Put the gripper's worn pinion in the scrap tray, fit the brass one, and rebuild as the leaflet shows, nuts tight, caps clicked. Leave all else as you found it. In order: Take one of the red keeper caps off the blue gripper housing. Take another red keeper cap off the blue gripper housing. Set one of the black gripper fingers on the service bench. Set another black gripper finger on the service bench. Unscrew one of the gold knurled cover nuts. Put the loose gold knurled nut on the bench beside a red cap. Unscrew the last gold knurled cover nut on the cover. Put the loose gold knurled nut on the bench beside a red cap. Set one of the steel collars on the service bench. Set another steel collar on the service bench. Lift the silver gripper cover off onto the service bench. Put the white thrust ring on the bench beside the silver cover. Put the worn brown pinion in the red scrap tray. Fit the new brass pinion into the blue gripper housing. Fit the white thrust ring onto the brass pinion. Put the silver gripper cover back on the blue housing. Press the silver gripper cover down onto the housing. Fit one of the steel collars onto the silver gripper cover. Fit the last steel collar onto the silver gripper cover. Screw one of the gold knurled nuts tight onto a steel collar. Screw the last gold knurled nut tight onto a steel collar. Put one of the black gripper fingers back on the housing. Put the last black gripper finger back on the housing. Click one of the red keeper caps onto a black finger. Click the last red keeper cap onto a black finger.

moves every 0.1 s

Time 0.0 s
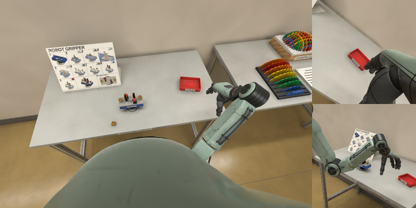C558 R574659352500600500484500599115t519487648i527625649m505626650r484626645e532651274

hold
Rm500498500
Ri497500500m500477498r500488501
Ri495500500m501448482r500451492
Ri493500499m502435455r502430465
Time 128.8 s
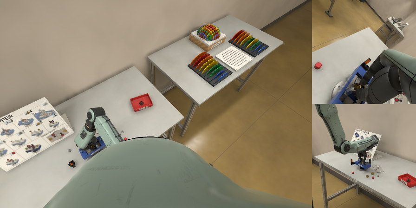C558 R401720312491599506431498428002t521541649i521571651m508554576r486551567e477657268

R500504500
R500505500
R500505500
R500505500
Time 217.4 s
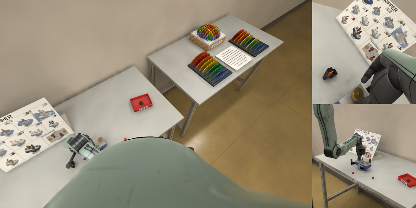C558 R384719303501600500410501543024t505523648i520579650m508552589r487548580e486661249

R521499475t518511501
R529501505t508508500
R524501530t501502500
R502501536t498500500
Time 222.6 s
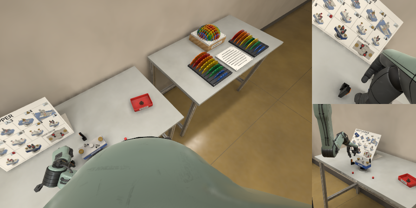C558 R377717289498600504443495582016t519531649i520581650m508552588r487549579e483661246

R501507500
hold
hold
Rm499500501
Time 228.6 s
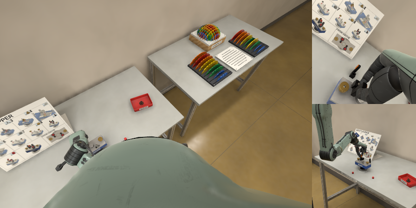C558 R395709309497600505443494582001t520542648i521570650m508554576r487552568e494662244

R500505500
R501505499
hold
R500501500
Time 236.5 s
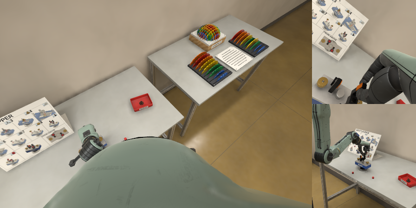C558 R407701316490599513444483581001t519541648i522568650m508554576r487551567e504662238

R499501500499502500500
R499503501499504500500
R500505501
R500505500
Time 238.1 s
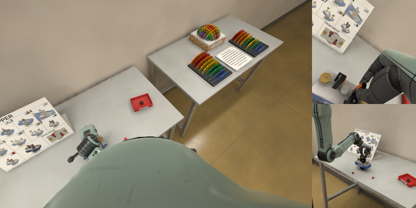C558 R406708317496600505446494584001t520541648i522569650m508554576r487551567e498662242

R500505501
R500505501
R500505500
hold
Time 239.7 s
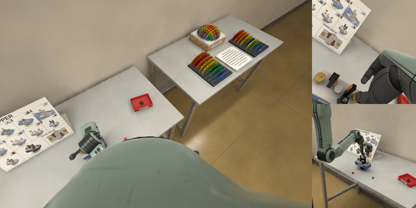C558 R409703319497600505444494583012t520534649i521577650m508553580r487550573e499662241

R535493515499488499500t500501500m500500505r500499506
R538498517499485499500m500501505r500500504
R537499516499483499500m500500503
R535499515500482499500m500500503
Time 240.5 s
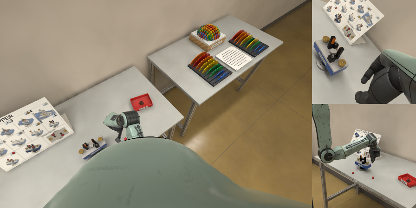C558 R441704332498600502410497543011t520535649i521577650m508552589r487549579e498662242

R521527510499482498500m500500501
R515536507499482498500
R510541504499483499500
R505537502500487499500
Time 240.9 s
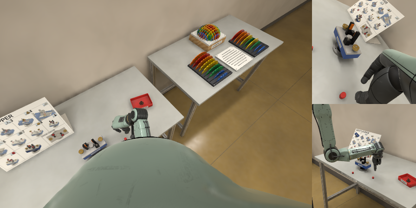C558 R447721335499600500402499518011t520535649i521577650m508552590r487549579e496662250

R502529501500491499500
R501518500500495499500
hold
hold
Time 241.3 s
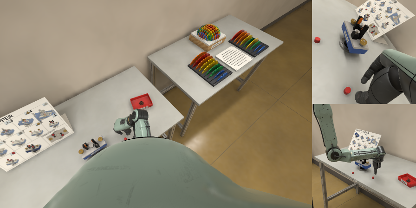C558 R447727335500600500401500511011t520535649i521577650m508552590r487549579e496661253

hold
R500507494
R499516489
R499523489
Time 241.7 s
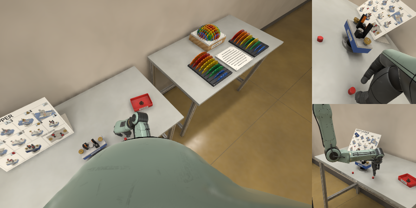C558 R447731332500600500401500512011t520535649i521577650m508552590r487549579e496662251

R499525492
R499520496
R500512499
R500506500
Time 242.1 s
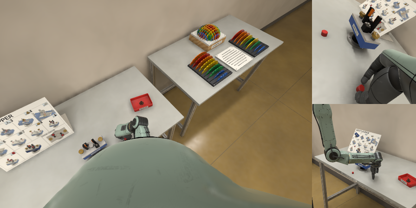C558 R447739330500600500401500512011t520535649i521577650m508552590r487549579e496662251

hold
hold
Rt500502500
Rt500505500i501496500
R500499501
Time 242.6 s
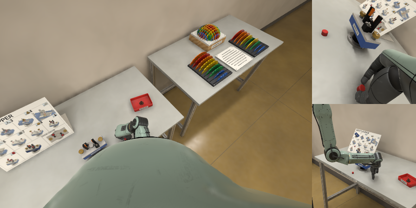C558 R447739330500600500401500512009t520537649i521577650m508552590r487549579e496662251

Rt500505500
Rt500504500i500496500
Rt500502499i500498499
Rt501507498i501492498m500500497r500500498
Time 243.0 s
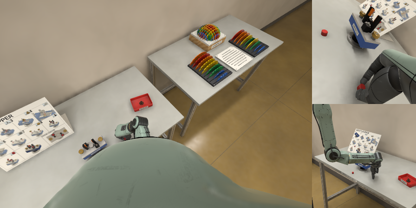C558 R447739331500600500401500512004t520540649i521574650m508552590r487549579e496662251

Rt501512496i502488496m500499496r500500496
hold
Rt501513496i502488496m500500496r500500497
Rt501513496m500500496r500500497
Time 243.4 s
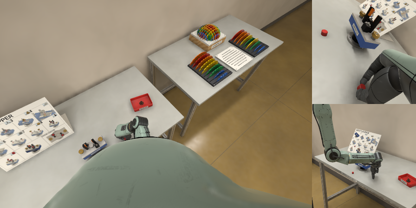C558 R447739331500600500401500512002t520541648i522572650m508552585r487549575e496662251

Ri501487496m500500496r500500497
Rt502514496m500500496r500500497
Ri502487496m500500496r500501497
R500499500m500500496r500501497
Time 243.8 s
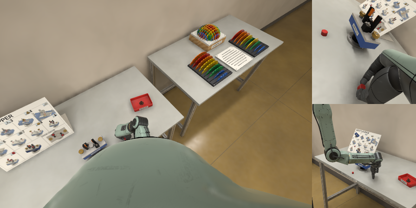C558 R447739331500600500401500512002t519541648i521572650m508552580r487549571e496662251

R500492500m500500497r500501497
R500482499500499500500
R500469499500497500500m500501498r500501498
R498458499500494500500
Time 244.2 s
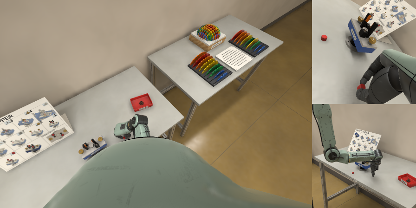C558 R447733330500600500401500510002t519542648i522573650m508552577r487550569e496662249

R496452499500489500500
R493452498499484500500
R488456496499482500500
R483462493499482500500
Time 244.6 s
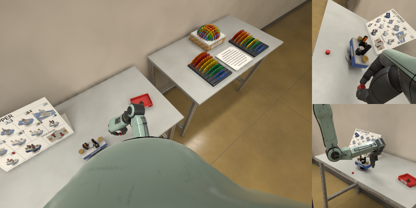C558 R443711329500600501401500488002t519542648i522573650m508553576r487551568e495661254

R477471490499481500500
R471480487499481500500
R465489484499481500500
R461496483499481500500
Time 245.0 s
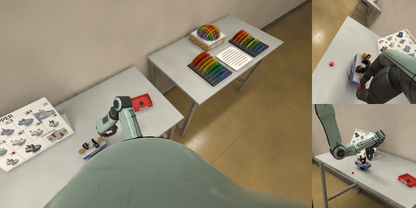C558 R431701323500600501408501461002t519542648i522573650m508553576r487551568e490660262

R457500481499482500500
R455504480499484500500
R461512482499489500500
R471519486499493501500
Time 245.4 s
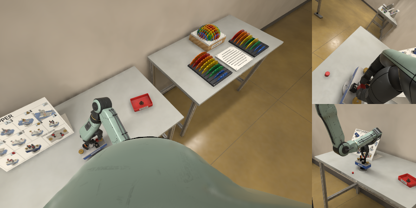C558 R413704315502600500420501440002t519542648i522573650m508553576r487551568e482658266

R485521492
R496518499
R500511501
hold
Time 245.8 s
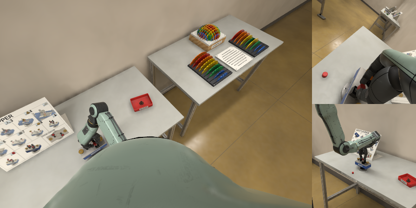C558 R409711313501600499421500438002t519542648i522573650m508553576r487551568e480657267

hold
hold
R501501499501500501500
R503502499501500503500
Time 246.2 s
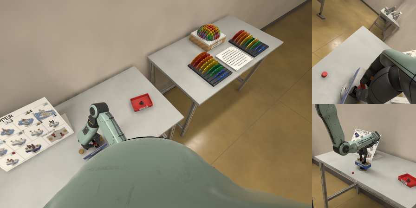C558 R409711313500600500421500438002t519542648i522573650m508553576r487551568e481658266

R503503499
R502505500t503513496m500501500r499501500
R501506500
R500506500
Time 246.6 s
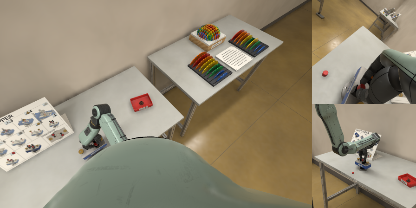C558 R410713313498600500421498438003t520542648i522573650m508554576r486551568e482658265

R500505500
R500505500
R500504500
hold
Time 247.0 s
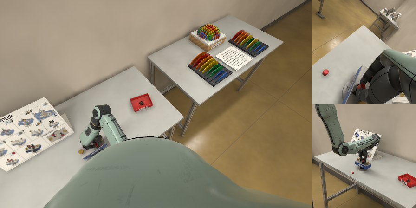C558 R410715313498600500421498438003t520542648i522572650m508554576r486552568e482658265

hold
R500500500
R500500500
hold
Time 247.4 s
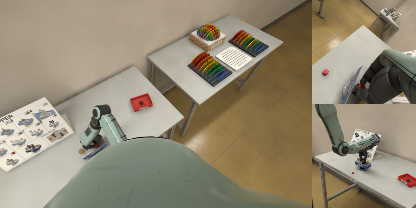C558 R410715313498600500421499438003t520541648i522572650m508554576r486552568e482658265

hold
R500500500
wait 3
R500501500t502510497i501490497
R500503499500499500500t500503499i500497499
Rt500499500i500501500
hold
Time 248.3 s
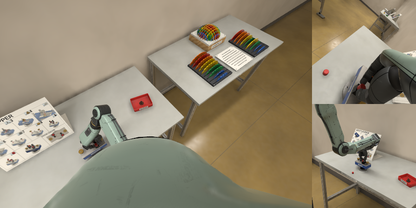C558 R410715313498600500422498438004t520541648i522573650m508554576r486552568e481658266

R500501500t500499500i500501500
R500499500i500501500
R500493500t501497500i500503500
R500486500500501500500
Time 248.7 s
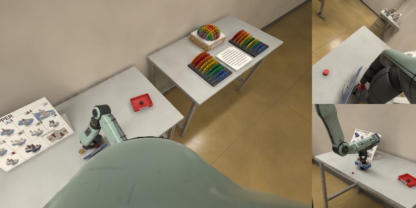C558 R410714312498600500422499438007t520539648i522575650m508554576r486552568e482658265

R501475499t500498500m500500501r500500501
R502467494t499498500i499500500m500499506r500498505
R507474476i499500500m500498509r501497508
R512490458m500497506r501497508
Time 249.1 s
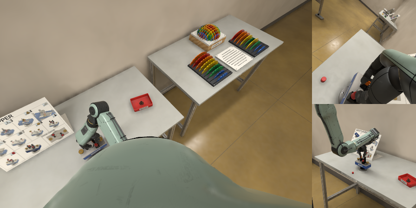C558 R412702308498600501421499438010t520536648i521577650m508552581r486549572e484659261

R513511455499499499500m500498505r501499506
R511529462m500500503r500500504
R507543476500500499500m500500503r500500503
R504548488500500499500m500501502
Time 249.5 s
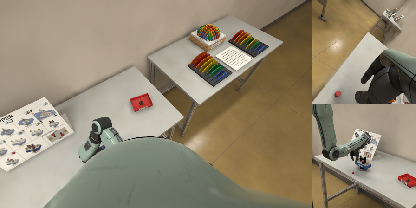C558 R416713293499600501421500438009t520536648i521577650m508551586r487548579e492662250

R502541494m500501502
R501530498m500501502
R501515499500500500500
hold
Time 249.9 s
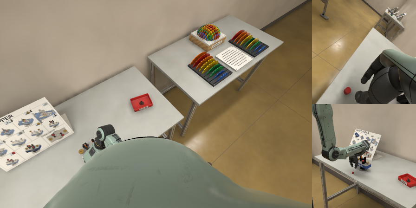C558 R417727290500600500422500438010t520536648i521577650m508552589r487548580e493662248

Rm500501501
hold
R500502500
R503508496
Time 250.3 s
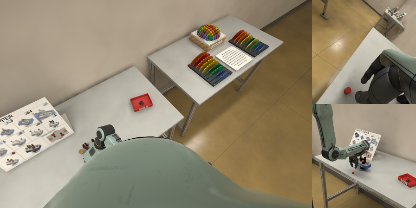C558 R417727290500600500422500438010t520536648i521577650m508553590r487548580e493662248

R506515492
R506521492
R504525494
R502520497
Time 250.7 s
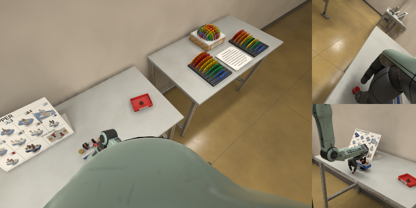C558 R419736288500600500422500438010t520536648i521577650m508553590r487548580e494662247

R501513499
hold
hold
R500500500
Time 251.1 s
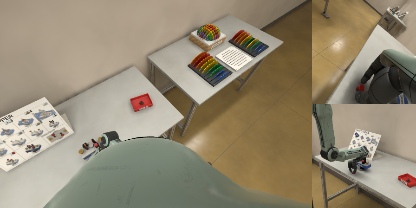C558 R420739287500600500422500438010t520536648i521577650m508553590r487548580e494662246

hold
Rt500501500i500499500
Rt500504500i500496500
hold
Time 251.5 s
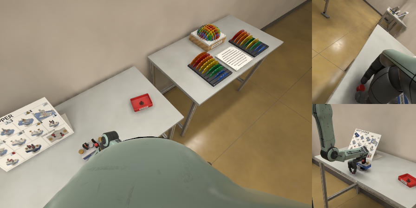C558 R419739287500600500422500438009t520537648i521576650m508553590r487548580e494662246

Rt499504500i500496500
Rt500504500i501496500
Rt500503499i500497499
Rt501508497i501491497m500500497r500501497
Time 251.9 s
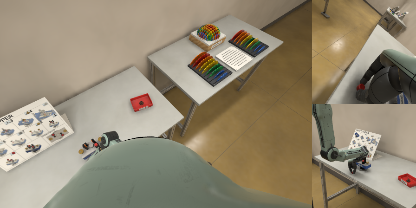C558 R419739287500600500422500438004t519539649i521573650m508553590r487548580e494662247

Rt501513495i502486495m500499496r500500496
Rt501514496
Rm500500496r500500497
R500499500m500500496r500500497
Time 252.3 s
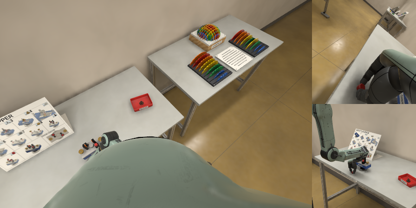C558 R419739287500600500422500438002t520541648i521572650m508552585r487548575e494662247

R500492500m500500496r500500497
R500482500m500500496r500500497
R500470500i502486496m500500496r500501497
R499460501
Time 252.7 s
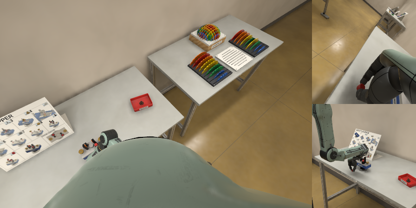C558 R419732287500600500422500438002t520541648i521572650m508553580r487549572e495662245

R498453502t502513496m500500497r500501497
R496450504
R492450508m500501498r500501498
R487453512
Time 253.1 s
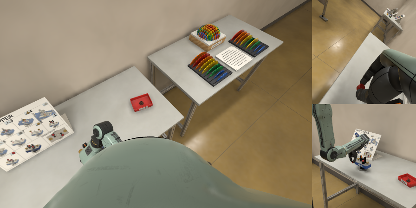C558 R417710289499600501422500438003t520541648i521572650m509553577r487550569e494662247

R480460518m500501498r500502499
R473470525
R466483531
R463495534
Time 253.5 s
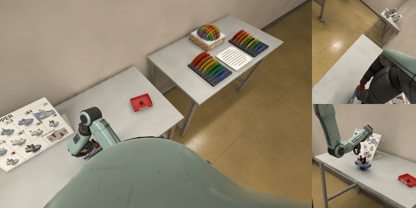C558 R406697299500600500422500438003t520541648i521572650m509554575r487552568e482659260

R462502535
R465508532
R477521522
R490532510501501501500
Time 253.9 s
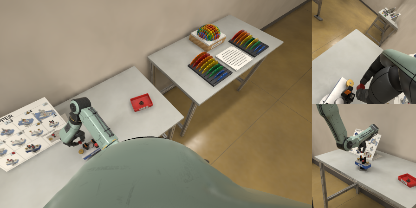C558 R392701312501600499422500438003t520541648i521572650m509554575r487552568e470653273

R498530502
R500520500
R501511500
hold
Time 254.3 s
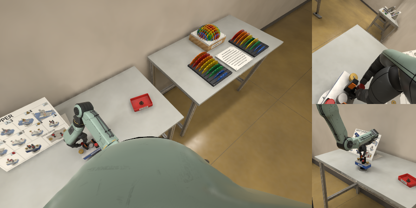C558 R391711313500600500421500438003t520541648i521572650m509554575r487552568e470653273

hold
hold
hold
R501501500500500501500
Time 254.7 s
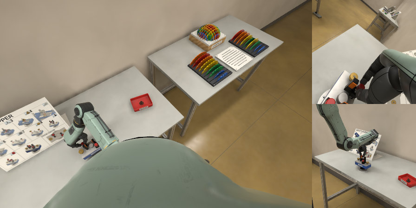C558 R391711313500600500421500438003t520541648i521572650m509554575r487552568e470653273

R501503500500500502500
R501505500
R501505500
R501505500
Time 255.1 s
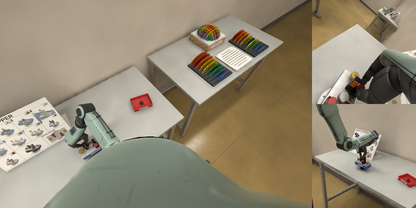C558 R391713313498600500421499438003t520541648i521572650m509554575r487552568e471654272

R500505500
R500505500
R500505500
hold
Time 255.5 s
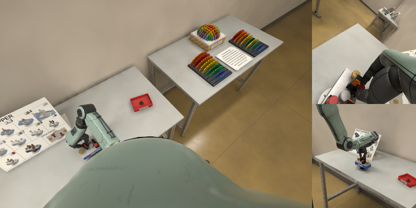C558 R391715313498600500421499438003t520541648i521572650m509554575r487552568e471654272

hold
hold
R500502499500499500500t501507498i501493498
Rt500501500i500500501
Rt500499500i500501500
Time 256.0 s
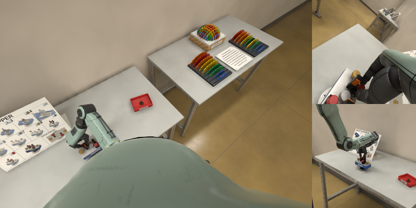C558 R391715313498600500422498438004t520540648i521572650m509554575r487552568e471654272

hold
R500500500t500499500i500501499
R500498500
R500494500t500495500i499506500m500500501r500500501
